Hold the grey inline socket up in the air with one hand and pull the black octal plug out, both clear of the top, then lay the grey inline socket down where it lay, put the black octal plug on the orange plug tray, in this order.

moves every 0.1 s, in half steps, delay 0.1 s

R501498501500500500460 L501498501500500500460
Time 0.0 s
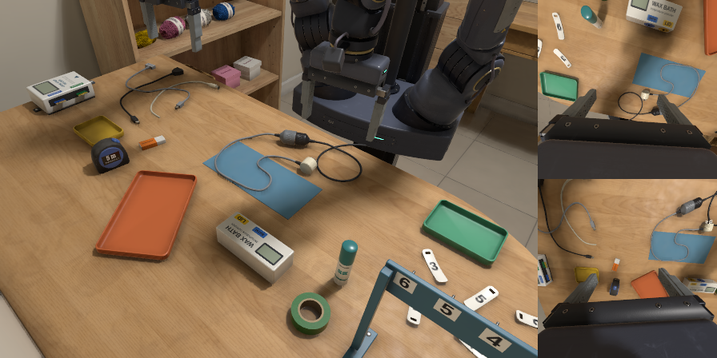C542 R455580438500600500585500447110e504519499 L534592381500600500415500553110e602523420

R508502499500494500460 L503502505499502501460
R518508500500488500460 L505506512499508504460
R531514501500478500500 L506508521496514507500
R541518499500470500460 L507514528496516510461
R547522498499464501470 L508518534496520510500
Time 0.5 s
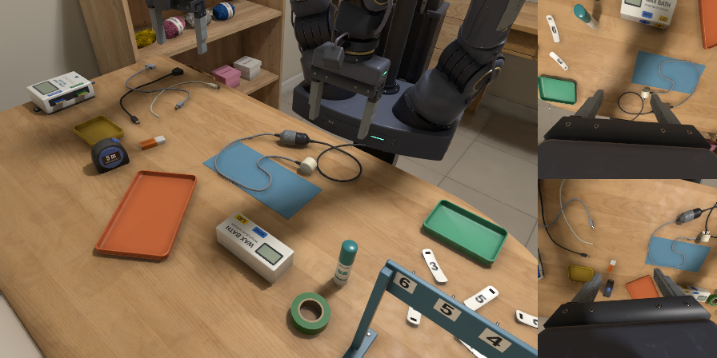C542 R459583438501600500591499458086e505518501 L534594385496600498419498559077e605522421

R548522500500462500500 L508520536495522512500
R545522500500464500500 L508518536495522512500
R545522497500466500500 L508518536497522513500
R547524498500464500500 L509518538497524513500
R547522498500464500500 L509518538495524512500
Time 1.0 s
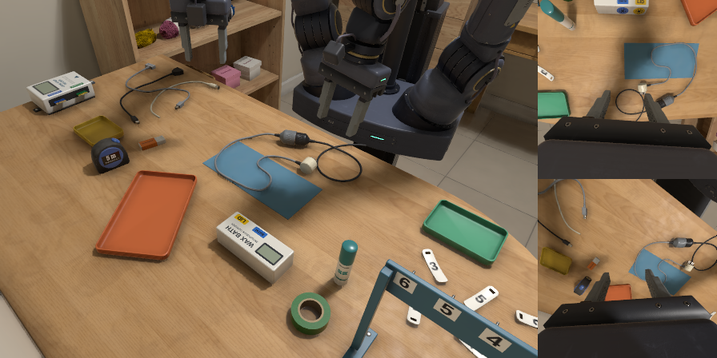C542 R473590438500600500600500495063e508517506 L536600395483598496436492576060e616518425

R545522500500466500500 L508518536495522512500
R547524498500464500500 L507520538495522514500
R545522500500464500500 L509520538495522512500
R547522498500464500500 L509520538495524512500
R547524498500464500500 L508518539497524513500
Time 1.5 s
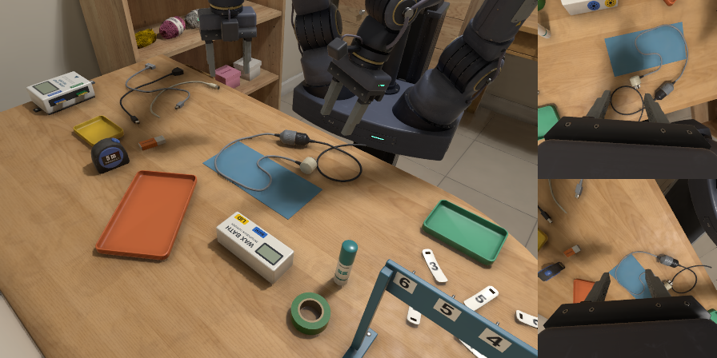C542 R484596437500600500597500526063e509516508 L538605404472596496453491588060e622517427

R547524498500464500500 L507518538497522513500
R544522499500464500500 L505520537495522512500
R544522499500466500500 L507520538495522512500
R544524499500466500500 L507520538495522512500
R544526499500466500500 L505522537495522512500
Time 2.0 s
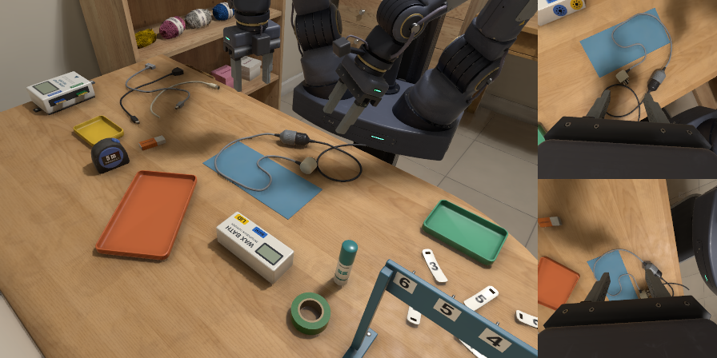C542 R497604437500600501580500560063e510516508 L539611416460592499477491597060e628516429

R543528500500464500500 L502524537495522512500
R543530500500464500500 L501524538495522512500
R541530499500464500500 L501524535497522513500
R541532499500464500500 L498526536497524513500
R535534499500466500500 L495528533495522512500
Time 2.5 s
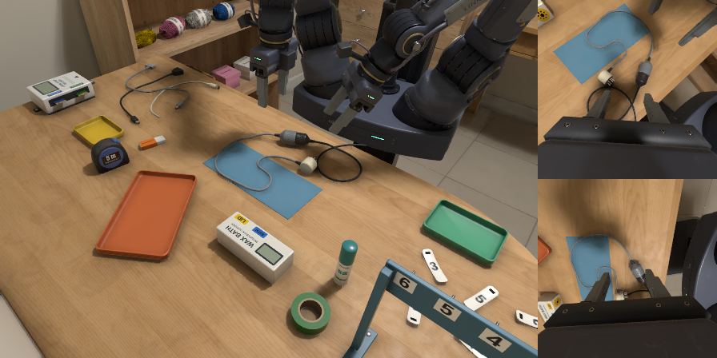C542 R508612436499600501558500581063e510516506 L539618424451587504496493600060e628517427

R534538501500464500500 L493530532495522512500
R531540501500464500500 L489530528495522512500
R524540500500466500500 L487528521495520512500
R517542499500472500500 L485526516496518510500
R510540501499480499500 L485524511498512506500
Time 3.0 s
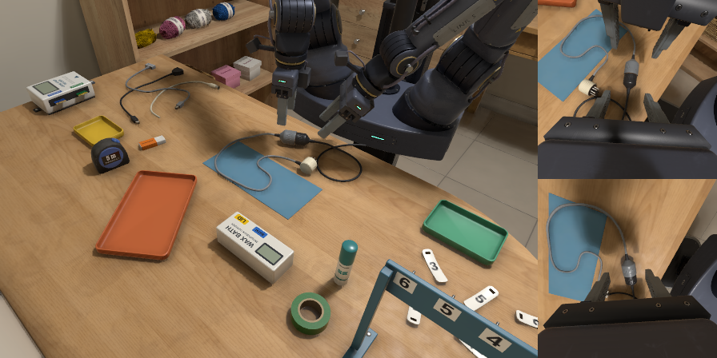C542 R516624436499600501526500596063e508518497 L535627432443581512519499598060e620521418

R504528501499488499500 L489518506
hold
L500500503
hold
R500500503
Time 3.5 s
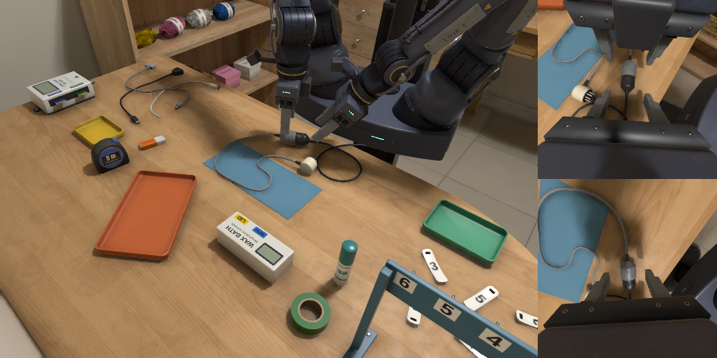C542 R516628436500600500521500598063e508518495 L534629433442581512521500598060e617522417

hold
hold
L501498501
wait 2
R501502501 L500502503
R503518500 L489512504501502501500
R501534501500502503500 L479526506
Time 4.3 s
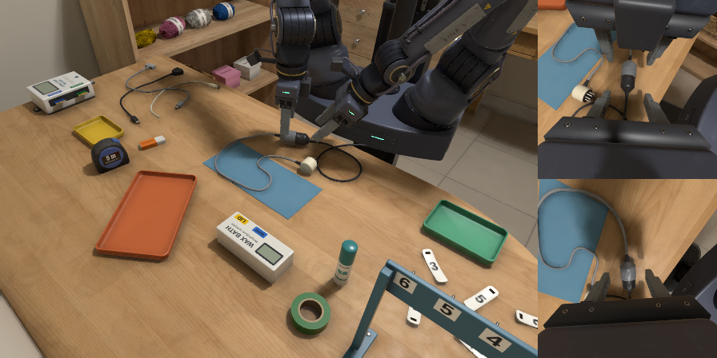C542 R516629436499600500521500598063e507519494 L533630433442581513521500598060e615522416

R500542500 L473534506499502501500
R501542501 L474534509
R500536503 L478530507
R500524503 L486518504
R501512501 L495508503
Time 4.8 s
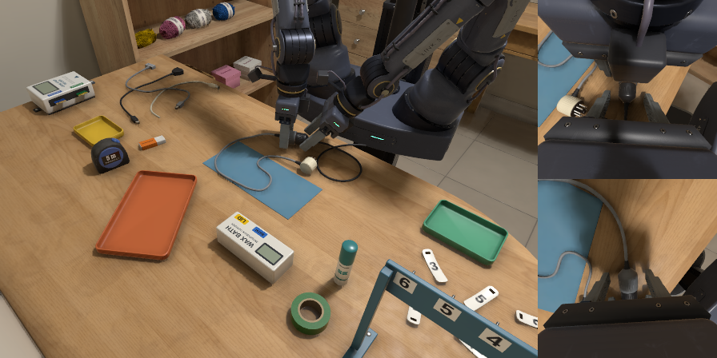C542 R516639436498600500522500597063e506521487 L527638434442580513522500597060e603526415

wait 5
R501498501
hold
R501498501
hold
hold
R501498501500500500460 L501500501500500500460
R501498501500500500460 L501500501500500500460
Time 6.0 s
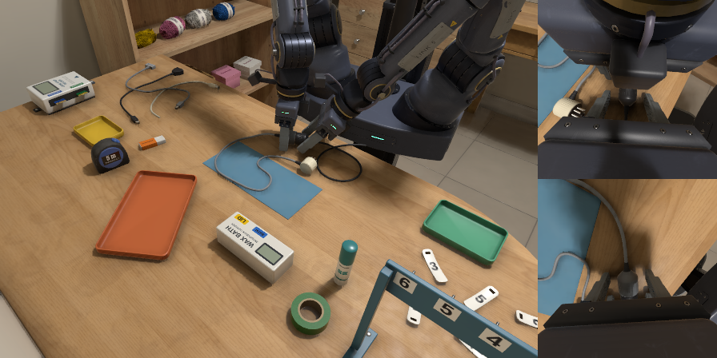C542 R516640436498600500522500597063e506522485 L526639434442580513522500597060e601526415

R501498501500500500460 L501498501500500500460
R500500500500500500460
R500500500500500500460 L501498501500500500460
R501500501500500500490 L500500500500500500463
R501498501500500500490
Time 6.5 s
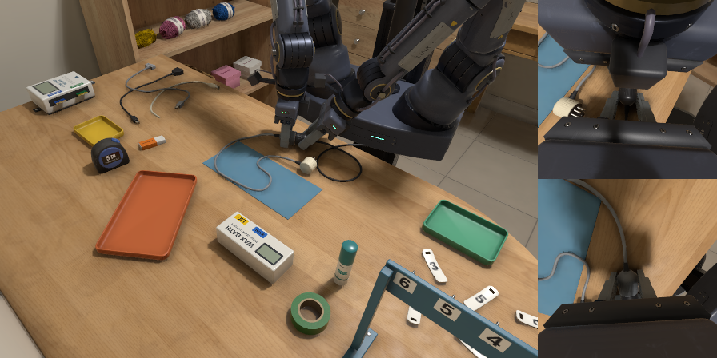C542 R516640436499600501522500598034e506522485 L526639434442580513522500597031e601526415

R501498501500500500490
R501488501 L501488501
R501470501 L500470503
R501448501 L500450503
R501432501 L501432501
R503424500 L501424501
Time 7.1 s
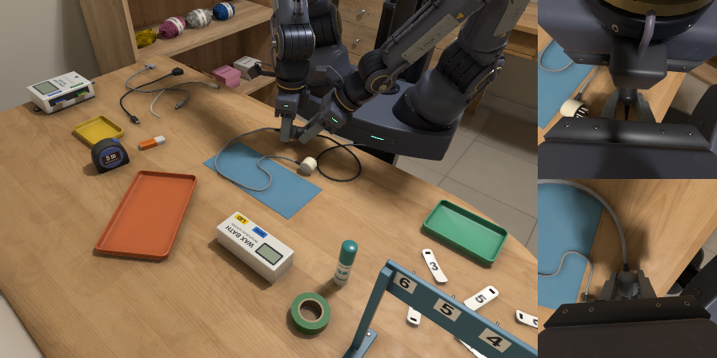C542 R516634437499600500522500598034e507520490 L526633434442580513522500598031e607523417

R501428501 L501428501
R500438500 L500438500
R500452500 L499452501
R501472501 L501472501
hold
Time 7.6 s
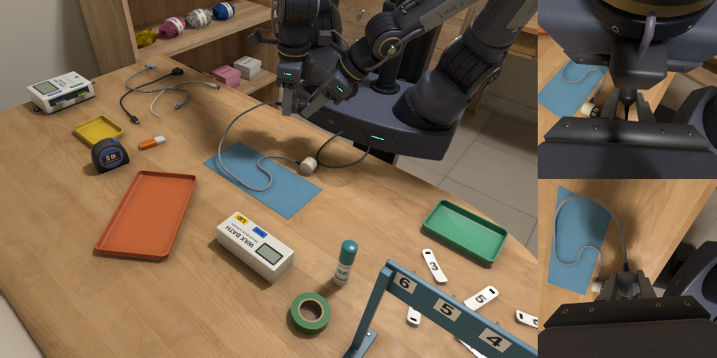C542 R516616436498600500522500598034e509517503 L526615434442580513522500598031e622519421

hold
hold
hold
hold
hold
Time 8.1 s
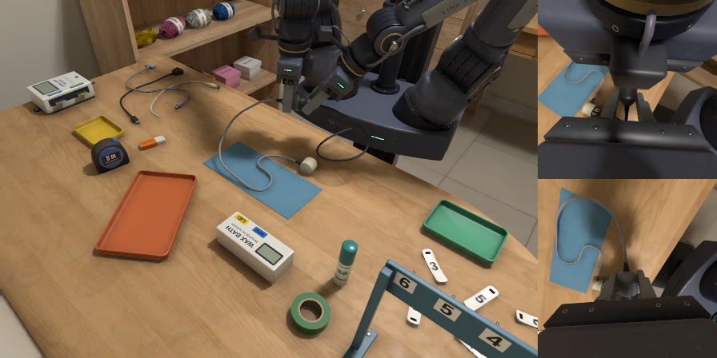C542 R516615436499600501522500598034e509517503 L526614434442580513522500597031e622519421

hold
hold
hold
hold
L504498501
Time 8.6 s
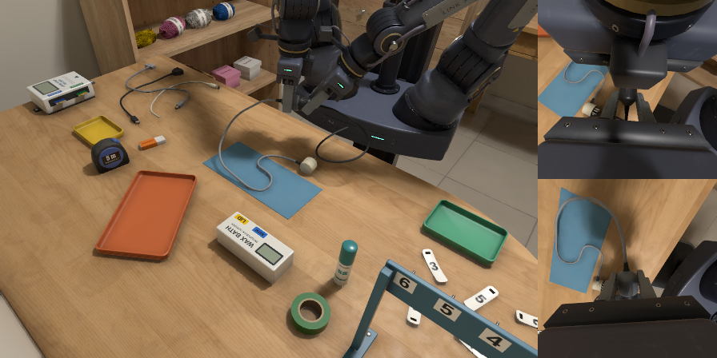C542 R516615436499600501522500598034e509517503 L526614434442580513522500597031e622519421

L508498499
L511498499501494501500
L513498501500492500500
L511500499500504500500
R495500503500502503500 L508500497500514500500
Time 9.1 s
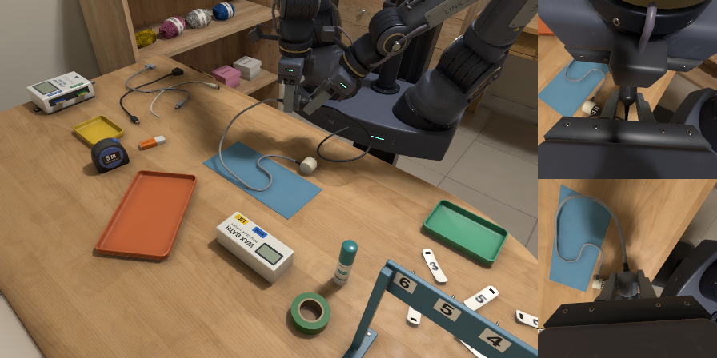C542 R517615436499600500522500598034e509517503 L527614434441580512519500598031e623518422

L510500498499502499500
L510500504499488499500
L510498504499498499500
L510500498500514497500
L510500498500502497500
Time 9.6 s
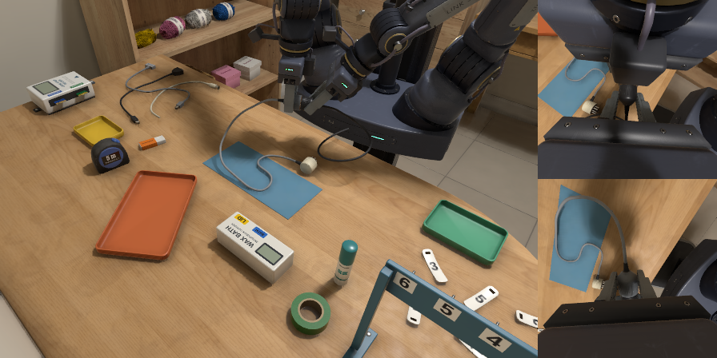C542 R517615436499600500522501598034e509516503 L527614434441580514523500597031e624520420

L510500501500488500500
L510500504499498499500
L510500498499512499500
L510500498500502497500
L511500502500488497500
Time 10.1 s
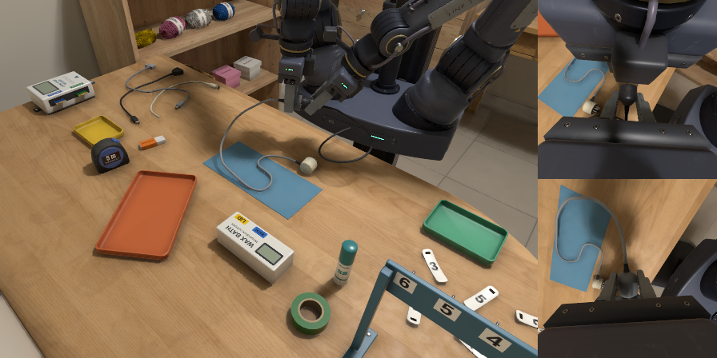C542 R517615436499600500522501597034e509516503 L528614434441579514524500597031e624520420

L511500502499498499500
L510500498499512499500
L510500498500502497500
L511500502500488497500
L511500502499498499500
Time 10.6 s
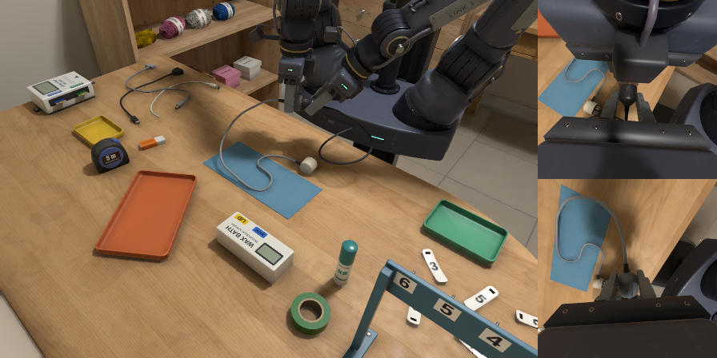C542 R517615436499600500522500598034e509516503 L528614433441580514523500597031e625519420

L510500498499514499500
L512500495501510499500
L514500499501496499500
L514500502
hold
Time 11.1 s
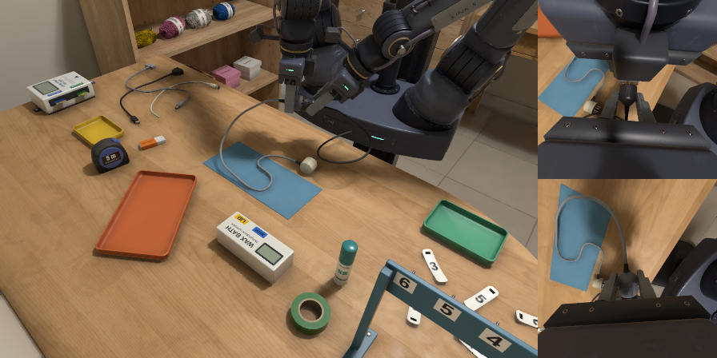C542 R517615436500600500522500598034e509516503 L529614433441579514523500597031e625520420

hold
hold
hold
hold
hold
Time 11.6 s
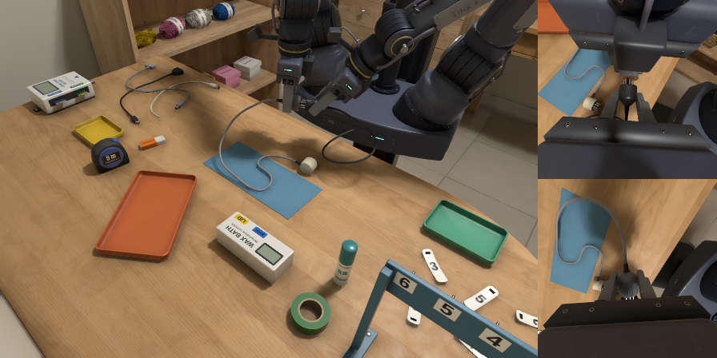C542 R516615436498600500522500597034e509516503 L530614433441580514523500597031e626519420

hold
hold
hold
hold
hold
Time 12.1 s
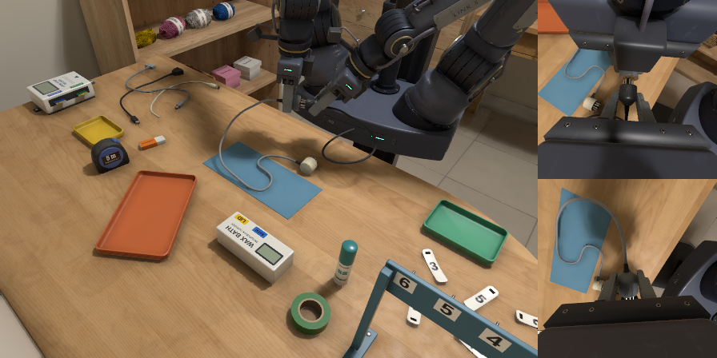C542 R516615436498600500522500597034e509516503 L530614433441580514523500597031e626519420

L522500496
R501500501 L540498488500498500500
R501508501 L534490461500492500500
R501520501 L517484432499486499500
R501538501 L496480414500482500500
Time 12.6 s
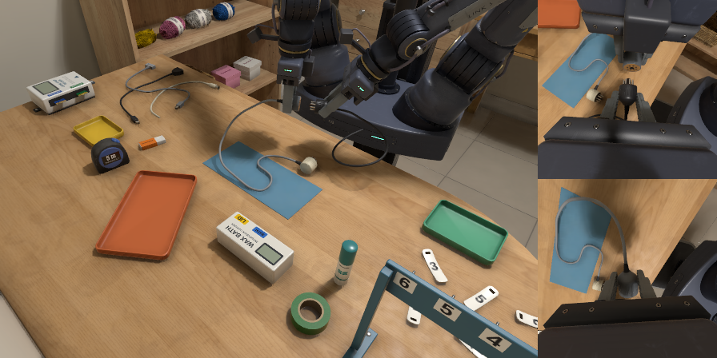C542 R516616436498600500522500597034e509517502 L536613429441580512520500598031e633519422

R500550500 L483478410500480500500
R499554501 L472478408500478500500
R500550503 L461478415497478500500
R501544501 L446482428497478500500
R501538501 L430484441499478501500
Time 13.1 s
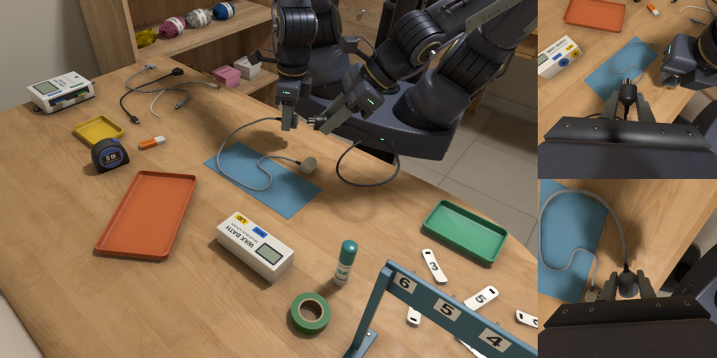C542 R516630436498600501522500597034e507519492 L529607402440580500499500600031e629521417

R501534501 L418488454500478500500
R500528503 L413492469500480500500
R500522503 L412494479499480501500
R501516501e505504483 L416496487499480501500
R501510501 L434498493499484501500
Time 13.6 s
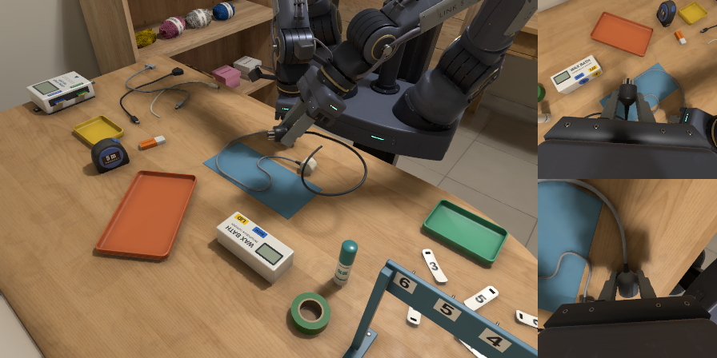C542 R516639436498600500523500597034e507521486 L506605391441580488480499598031e607524416

R501506501 L454498497499490501500
L477496499
hold
hold
hold
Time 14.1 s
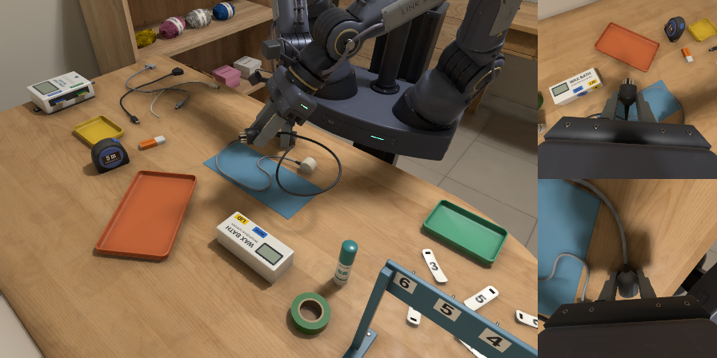C542 R516640437498600500523500597034e507521485 L498605390442580484474500596031e600525418

hold
hold
hold
hold
hold
hold
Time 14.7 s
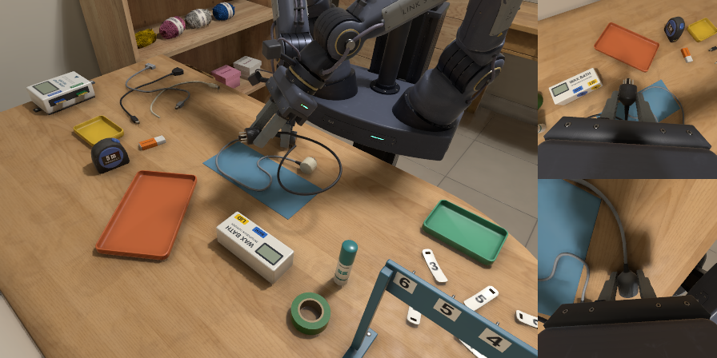C542 R516640436498600500523500597034e507521485 L498605390442580484474500596031e601525418

hold
R501500501500500500529
hold
hold
hold
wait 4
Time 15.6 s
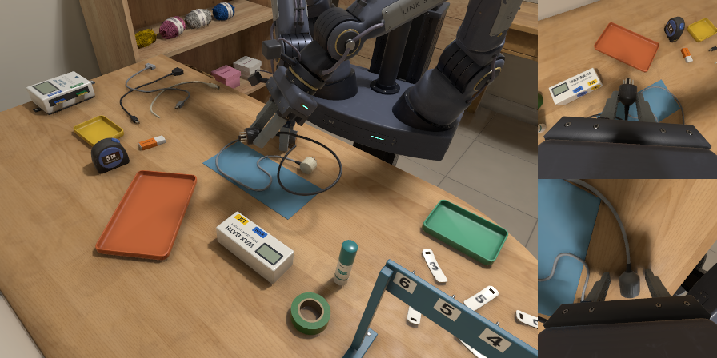C542 R516640437498600500523500597063e507521485 L498605390442580484474500596031e601525418

R501486501
R501462501
R497436503 L497498503500498500500
R491416510 L492500501
R473416527 L470500498499496499500
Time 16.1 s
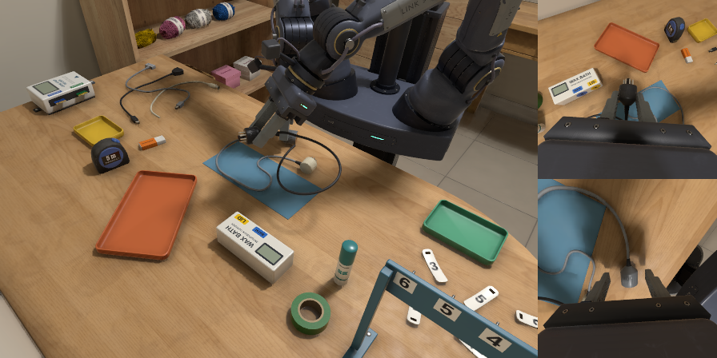C542 R515627437498600500522500597063e508518496 L497605390442580484473500596031e599525418

R453434544 L442502494500492500500
R436448558 L416504493500490500500
R429460565 L403504492500488500500
R432468565 L402504493499488501500
R433468564 L400506492499488501500
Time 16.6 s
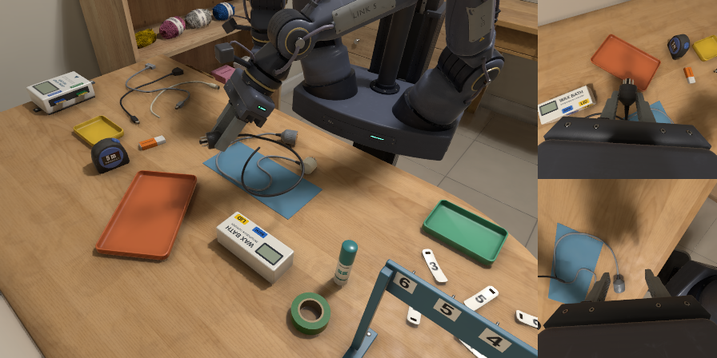C542 R498614452499600500522500597063e511516519 L474607387444580479464500593031e579535420

R441472555 L404516490499486501500
R457480542 L412530491499486501500
R475486526 L430548492499490501500
R491494510 L457562494499492501500
L479568497
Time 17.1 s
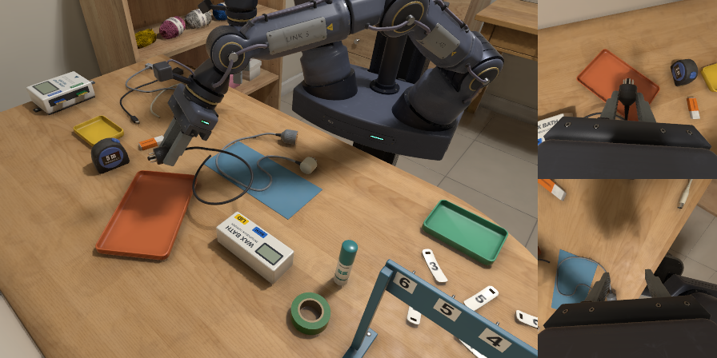C542 R487609462499600500522500597063e515516527 L454616385447580473455500589031e560553423

L490568499
R503498500 L499558499
L501550501
L501540501
L503536500
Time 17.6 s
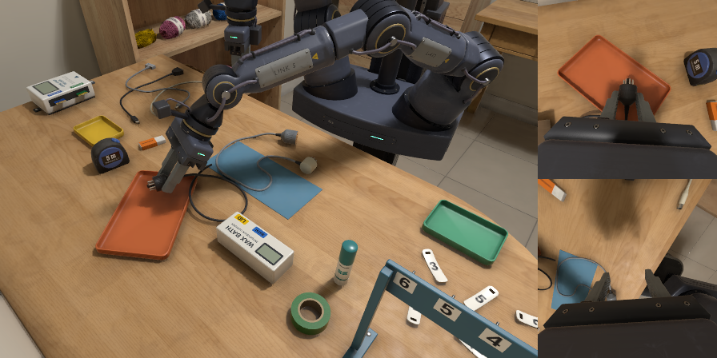C542 R487609462498600500522500597063e515516527 L451632385447580472454500589031e555562423

L503526500
L503516500
L503508500
L503504500
hold
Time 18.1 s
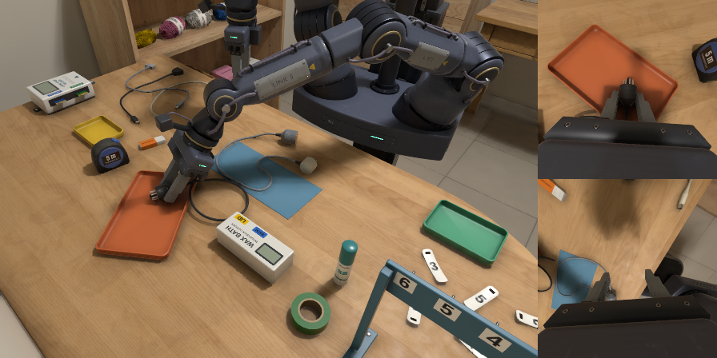C542 R487609462498600500522500597063e515516527 L451638385447580472454500589031e553566423

hold
R501498501
L503500500500500500529
hold
hold
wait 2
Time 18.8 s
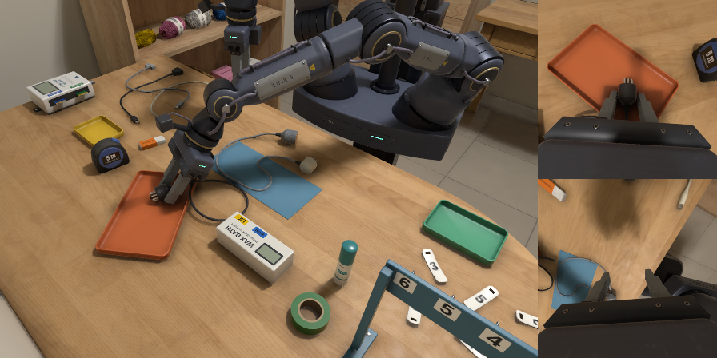C542 R487609462498600500522500597063e515516527 L451639385447580472454500589050e553566423

hold
L503494503
L513478506
L525460511
L535438518
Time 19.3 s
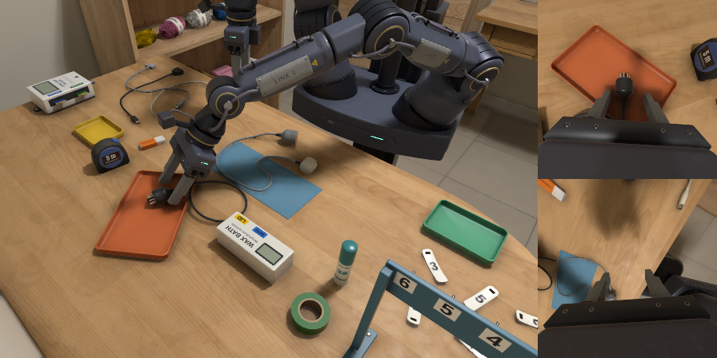C542 R487609462498600500522500597063e515516527 L454634386447580472454500589060e556560424

L540422522
L537412519
L532418515
L525432511
L519450509
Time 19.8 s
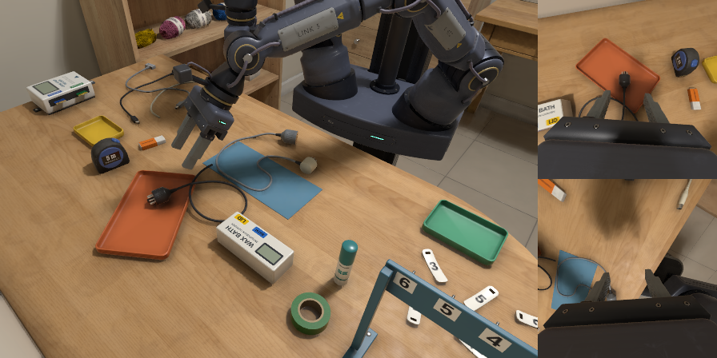C542 R487609462499600500522500597063e515516527 L462614390447580472454500589060e566543427

L510474506
L504488501
hold
hold
hold
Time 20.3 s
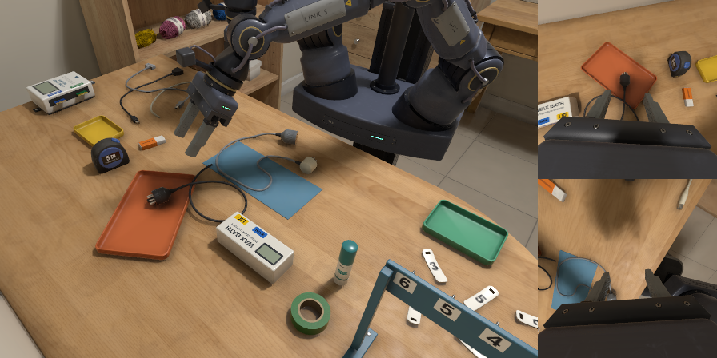C542 R487609462498600500522500597063e515516527 L463610391447580472454500589060e567541427

hold
hold
hold
hold
hold
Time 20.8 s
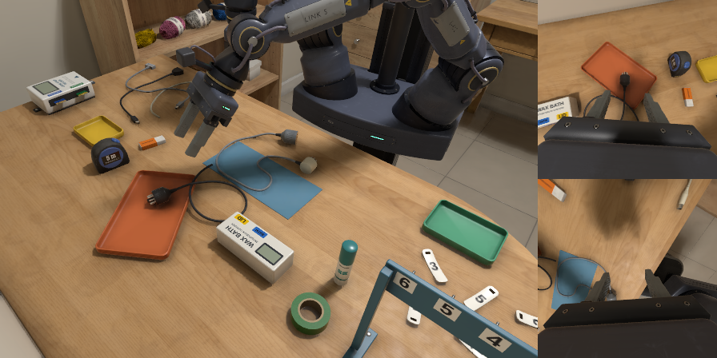C542 R487609462498600500522500597063e515516527 L463610391447580472454500589060e567541427

hold
hold
hold
hold
hold
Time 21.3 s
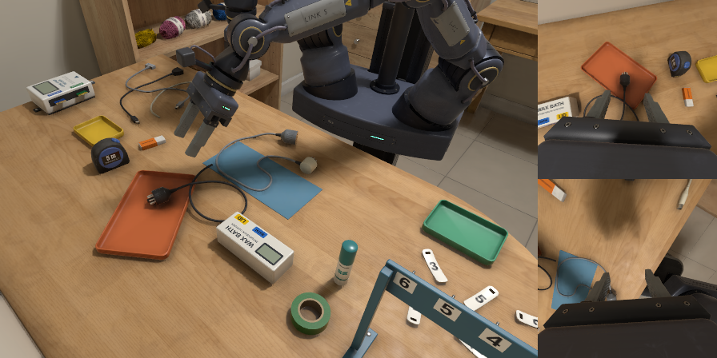C542 R487609462498600500522500597063e515516527 L463610391447580472454500589060e567541427

done
